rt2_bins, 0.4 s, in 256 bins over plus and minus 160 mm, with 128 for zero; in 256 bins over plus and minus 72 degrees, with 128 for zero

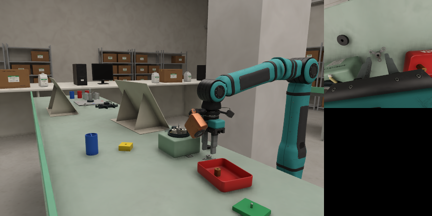R 581 56 939, 0 0 -100, -12 99 0, 38. Camera 1079 773 1248, -38 -91 -17, -92 39 0

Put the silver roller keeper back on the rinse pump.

0 128 129 123 128 128 128 180
